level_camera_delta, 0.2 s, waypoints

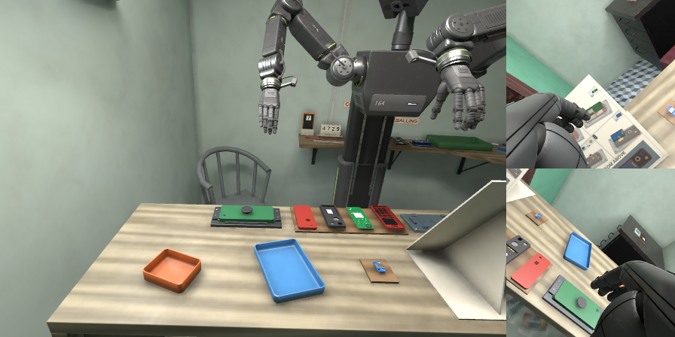R 67 202 838, 0 100 0, -6 0 -100, 81, tips 13 -10 103, 18 89 104, 3 90 105, -11 90 102, -24 88 86. L 435 120 594, 0 100 0, 6 0 100, 81, tips 13 10 103, 18 -89 104, 3 -90 105, -11 -90 102, -24 -88 86. Base. Camera 441, 1 38 92, 100 -2 0

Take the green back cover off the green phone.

R502499500 L503500500 B509485490
